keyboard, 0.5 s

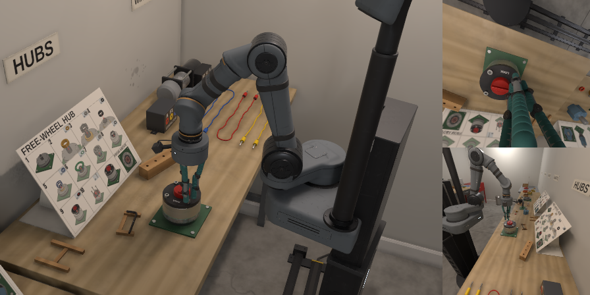R -38 889 1098, 0 100 1, 66 1 -75, 17. Base. Camera 1013, 4 55 84, 100 -7 0

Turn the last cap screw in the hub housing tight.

> a1 q59
